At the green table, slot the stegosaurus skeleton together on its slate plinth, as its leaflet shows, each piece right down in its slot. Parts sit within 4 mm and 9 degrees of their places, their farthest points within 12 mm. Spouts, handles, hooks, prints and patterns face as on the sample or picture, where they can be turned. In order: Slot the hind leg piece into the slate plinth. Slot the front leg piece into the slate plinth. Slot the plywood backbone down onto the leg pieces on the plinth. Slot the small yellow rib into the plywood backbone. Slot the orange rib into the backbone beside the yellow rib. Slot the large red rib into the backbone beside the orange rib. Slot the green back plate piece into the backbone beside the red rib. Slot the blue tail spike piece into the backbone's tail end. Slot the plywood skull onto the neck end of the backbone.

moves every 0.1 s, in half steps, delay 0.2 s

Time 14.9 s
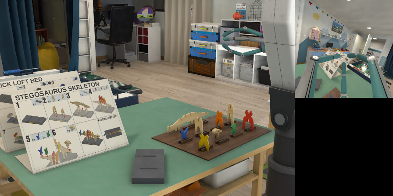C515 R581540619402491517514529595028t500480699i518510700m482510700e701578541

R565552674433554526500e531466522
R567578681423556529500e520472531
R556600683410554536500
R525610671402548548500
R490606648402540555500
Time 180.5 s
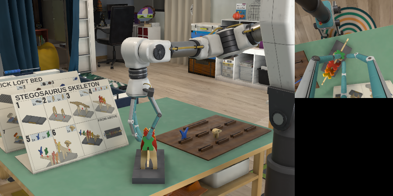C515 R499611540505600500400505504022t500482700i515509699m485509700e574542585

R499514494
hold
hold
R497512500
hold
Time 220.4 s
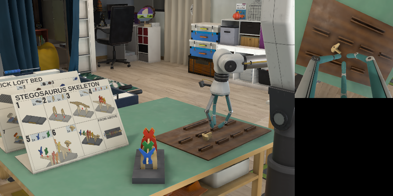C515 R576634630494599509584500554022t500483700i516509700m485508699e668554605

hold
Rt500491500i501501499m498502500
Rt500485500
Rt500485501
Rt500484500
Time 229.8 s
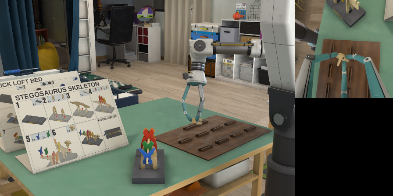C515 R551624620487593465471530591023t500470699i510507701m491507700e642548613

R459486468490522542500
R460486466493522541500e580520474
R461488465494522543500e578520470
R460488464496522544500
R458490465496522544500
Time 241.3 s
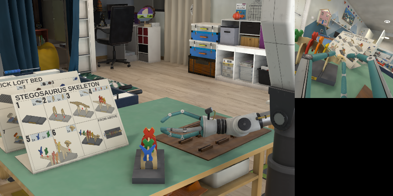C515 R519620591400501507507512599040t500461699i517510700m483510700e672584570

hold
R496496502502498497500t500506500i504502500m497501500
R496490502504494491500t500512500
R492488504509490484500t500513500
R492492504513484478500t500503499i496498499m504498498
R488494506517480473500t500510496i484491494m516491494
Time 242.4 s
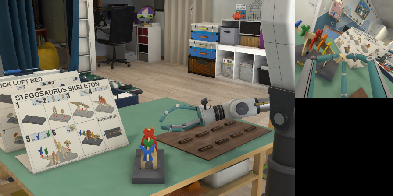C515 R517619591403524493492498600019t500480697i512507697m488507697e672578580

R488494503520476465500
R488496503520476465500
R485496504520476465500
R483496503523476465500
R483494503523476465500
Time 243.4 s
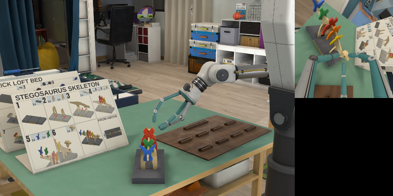C515 R514619592432570479454481587034t500477699i520512699m480512699e651560605

R482498502521476464500
R483496500523476465500
R483498500522476466500
R483498500522476466500e423452519
R482500502522478466500
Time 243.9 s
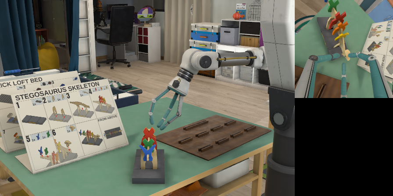C515 R513619592453586481437483575034t500477699i520512699m480512699e636553610

R483500500522478466500
R483500500520478468500
R484500498519480470500
R486502500516484474500
R490506500511488481500
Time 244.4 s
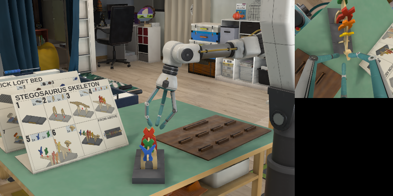C515 R512619592478597489422489561034t500477699i520512699m480512699e617545611

hold
R496506502
hold
hold
hold
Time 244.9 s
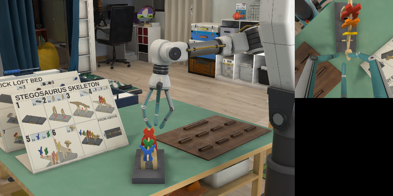C515 R511620593491599495416495554034t500477699i520512699m480512699e606541609

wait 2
R496510499
R496516499
R495520497
R495520497
hold
Ri501500501
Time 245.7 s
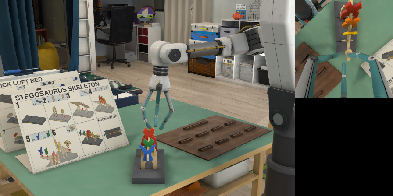C515 R511621592490599495416494554033t500477699i519512698m480512699e606542608

hold
Ri502500502
hold
hold
R498510499i502501502
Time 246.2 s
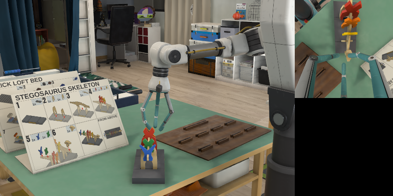C515 R510622592490599495416494554033t500477699i519511698m480512699e606543608

hold
hold
R498506499
R497502498i503502502
hold
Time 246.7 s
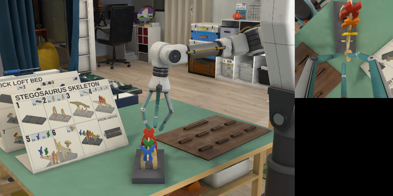C515 R510622592490599495416494554033t500477699i519511699m480512699e606543608

R496502499
hold
hold
R497486500
R497468500i502500500
R497450498500502500500i500499499
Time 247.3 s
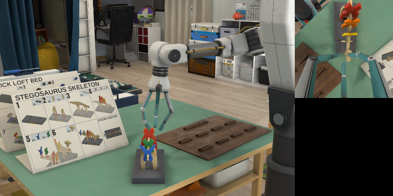C515 R510621592490599495416494554034t500477699i521512701m480512699e606542608

R497444493500504500500i498499498e513468519
R498450479500510500500
R498460462500516500500
R497478442500522500500
R494490432499526502500
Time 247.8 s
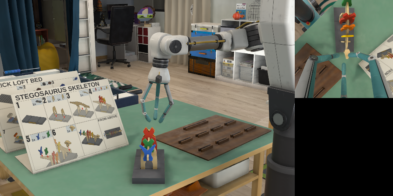C515 R510612591490599496417494556034t500477699i520512699m480512699e606538610

R496500426499530502500
R496504423499530502500
R497504422499530502500
R496504423499530502500
R497504424497530500500
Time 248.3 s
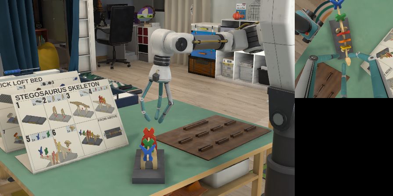C515 R510609577488599497429493570034t500477699i520512699m480512699e603541608

R496504426499530502500e489520485
R497504436500526500500
R497504446500522500500
R496504468
hold
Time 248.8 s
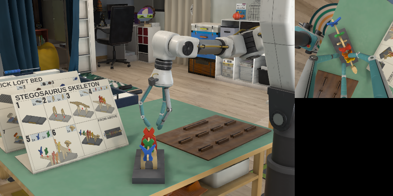C515 R510609561487599500446493584034t500477699i520512699m480512699e599545603

hold
hold
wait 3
R497510500
R497518500
R498524499
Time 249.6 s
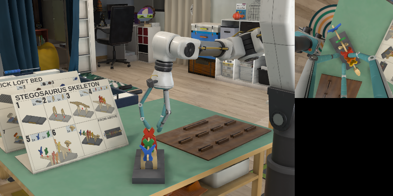C515 R510609557487599500450493587034t500477699i520512699m480512699e597547602

R498524499
R500522497
R500522497i501500501
hold
hold
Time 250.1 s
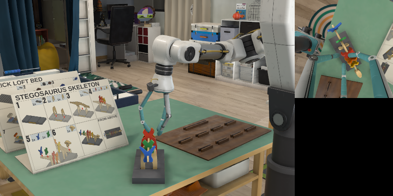C515 R510612557486599500450493587034t500477699i520511698m480512699e598548601

Ri500501502
hold
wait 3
R497500500498500499500i500501502
R497486500500500500500
R497468500
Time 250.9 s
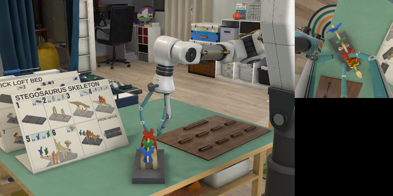C515 R510612557485599500450492587034t500477699i521511699m480512699e598549601

R498454499i499500501
R501442498i499500499
R507434497i500499499e506464522
R516428499
R526424494
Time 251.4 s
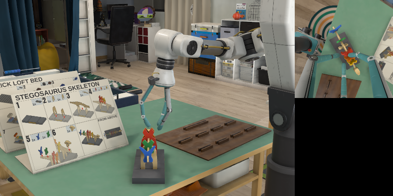C515 R511604556485599500450492587034t500477699i520512700m480512699e597545603

R544426490
R558428485e534452539
R566430483e539436545
R566434483e537436541
R555446485e534452532
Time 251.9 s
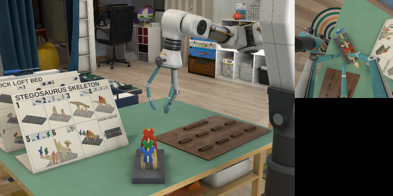C515 R517589555485599500450492587034t500477699i521511700m480512699e599539606

R541460487e530460527
R522476494e524464522
R510490497e518476516
hold
hold
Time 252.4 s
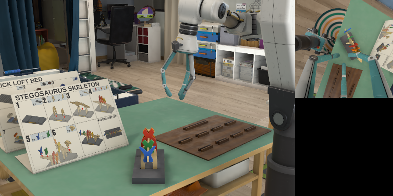C515 R529578552484599500451492587034t500477699i521511700m480512699e603528612

hold
hold
hold
hold
hold
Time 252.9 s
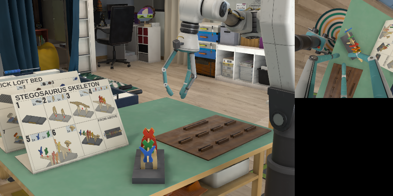C515 R530577552485599500450492587034t500477699i521511700m480512699e603527613

hold
hold
hold
hold
hold
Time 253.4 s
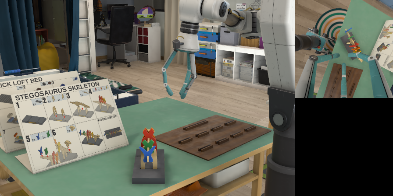C515 R530577552485599500450492587034t500477699i521511700m480512699e603527613

done
